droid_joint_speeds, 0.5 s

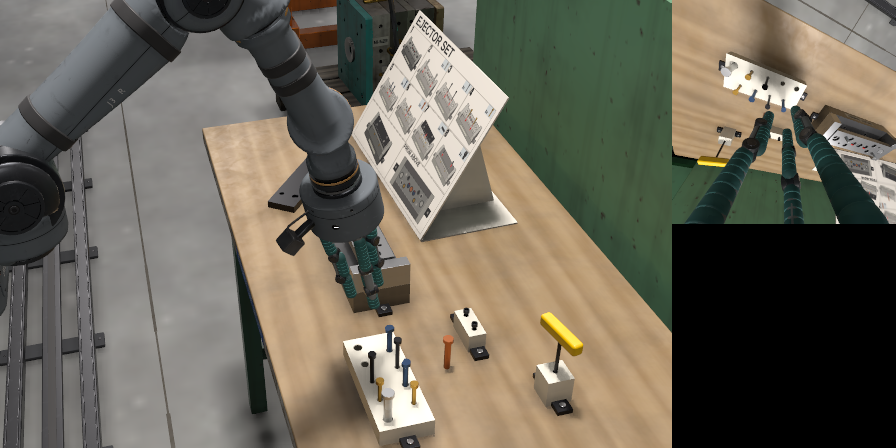R joints 31 -41 44 110 10 15 -72, 612 10 166, 21 9 -97, -89 44 -15, 32. Torso joints 939. Base. Camera 336 -968 966, 19 80 -56, 97 -25 -2

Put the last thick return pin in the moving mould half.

[-0.15, 0.51, 0.10, -0.34, -0.47, 0.66, 0.54, 0.75, 0.000, 0.000, 0.000, 0.000]
